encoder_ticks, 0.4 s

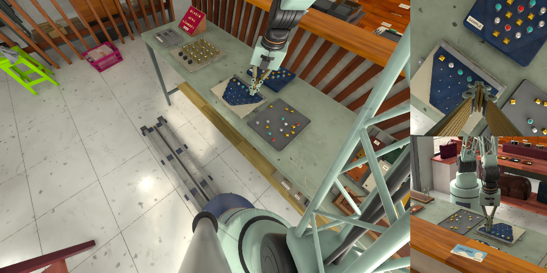R joints -27 32 113 0 35 17, 646 313 907, 0 0 -100, 17 -98 0, 0. Torso joints 48. Camera 34 243 1456, 38 24 -89, 52 -85 0
1740,2411,3331,2043,2449,2246,0,48

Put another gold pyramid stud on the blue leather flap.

1753,2384,3335,2042,2474,2132,27,48
